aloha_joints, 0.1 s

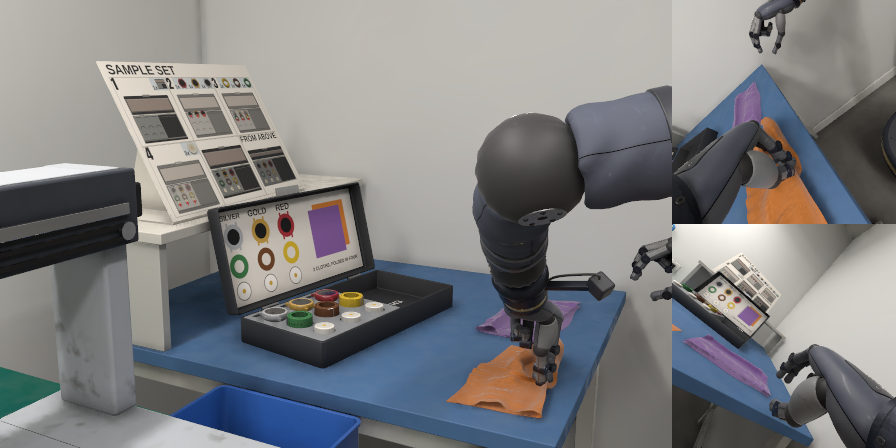R joints -19 51 -21 121 -57 -31 93, 472 -266 82, 71 4 -70, 70 12 71, 31, tips 15 24 125, 24 69 126, 6 70 125, -10 40 66, -21 39 59. L joints 76 39 -111 95 95 -26 -29, 485 75 17, 0 -2 -100, -24 97 -2, 0, tips 15 -39 125, 24 -48 125, 8 -48 126, -10 -41 58, -21 -41 52. Torso joints 767. Base. Camera 27 961 432, 69 -70 -20, -71 -70 0
[1.332, 0.678, -1.930, 1.666, 1.654, -0.460, -0.501, 0.00, 0.015, -0.039, 0.125, 0.024, -0.048, 0.125, 0.008, -0.048, 0.126, -0.010, -0.041, 0.058, -0.021, -0.041, 0.052, -0.336, 0.882, -0.370, 2.118, -0.993, -0.543, 1.624, 0.32, 0.015, 0.024, 0.125, 0.024, 0.069, 0.126, 0.006, 0.070, 0.125, -0.010, 0.040, 0.066, -0.021, 0.039, 0.059, 0.767, 0.000, 0.000, 0.000]

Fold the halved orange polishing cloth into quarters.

[1.330, 0.677, -1.930, 1.664, 1.655, -0.460, -0.502, 0.00, 0.017, -0.060, 0.117, 0.020, -0.039, 0.121, 0.005, -0.038, 0.120, -0.010, -0.043, 0.056, -0.021, -0.042, 0.051, -0.336, 0.882, -0.371, 2.117, -0.992, -0.543, 1.623, 0.32, 0.015, 0.024, 0.125, 0.024, 0.069, 0.126, 0.006, 0.070, 0.125, -0.010, 0.040, 0.066, -0.022, 0.039, 0.059, 0.767, 0.000, 0.000, 0.000]
